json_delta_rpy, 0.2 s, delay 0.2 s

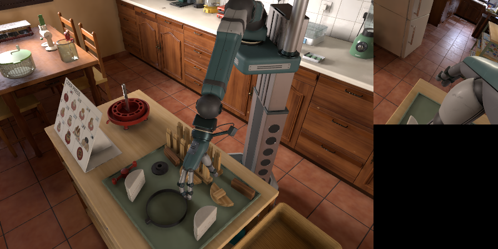R 365 697 1083, -22 27 -94, 78 63 0, 96, tips 15 -12 123, 21 106 124, 4 106 125. Base. Camera 429 1184 1715, -4 -78 -63, -100 6 -2

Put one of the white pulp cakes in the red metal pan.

{"arm": {"position": {"x": -0.1, "y": 0.3, "z": -15.4}}}
